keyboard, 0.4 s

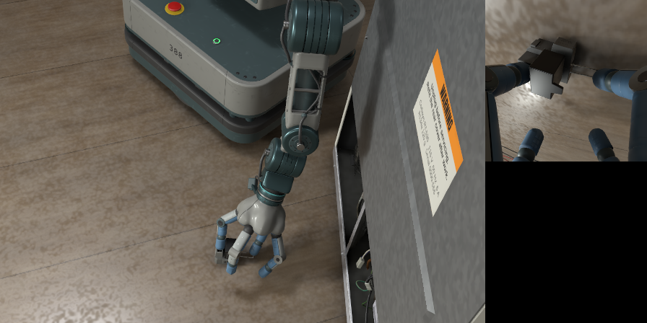R 95 1321 752, -27 88 -40, 82 -1 -57, 93, tips 0 -60 157, 51 0 157, 0 52 157, -52 0 157. Camera 1376, 6 79 61, 100 -7 0

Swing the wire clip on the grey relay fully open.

> d1 r22 w9 k1 l1 z8 index 7 0 0 middle 0 6 0 ring -6 0 0
